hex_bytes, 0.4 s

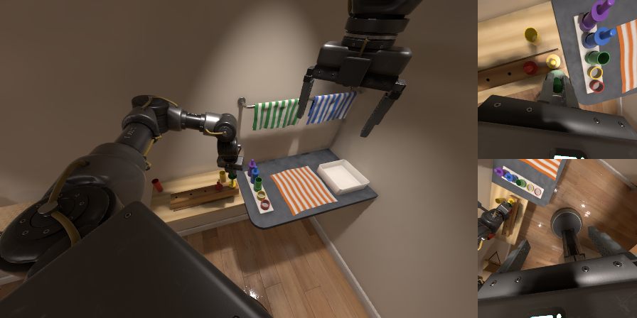R 183 161 281, 0 100 0, 82 0 -57, 110. L -30 579 513, 5 97 24, 98 0 -22, 15. Base. Head 35 44. Camera 779, 0 69 72, 100 0 0

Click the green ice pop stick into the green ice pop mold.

8008008008008008000009A0B1285F800800800FFF800800800800800
